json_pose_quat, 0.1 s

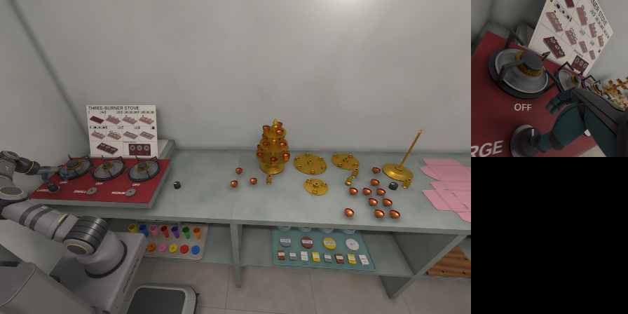R 375 409 979, -4 7 -100, 74 -67 -8, 50, tips 13 6 104, 18 69 105, 4 69 105. Base. Camera -296 -562 1678, 78 9 -61, 8 -100 -4
{"arm": {"position": [0.375, 0.409, 0.979], "rotation": [0.043, -0.914, -0.404, 0.005], "gripper": 0.050, "thumb": [0.013, 0.006, 0.104], "index": [0.018, 0.069, 0.105], "middle": [0.004, 0.069, 0.105]}, "base": [0.000, 0.000, 0.000]}

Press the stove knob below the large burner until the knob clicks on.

{"arm": {"position": [0.373, 0.409, 0.965], "rotation": [0.036, -0.914, -0.404, 0.007], "gripper": 0.047, "thumb": [0.013, 0.010, 0.105]}}
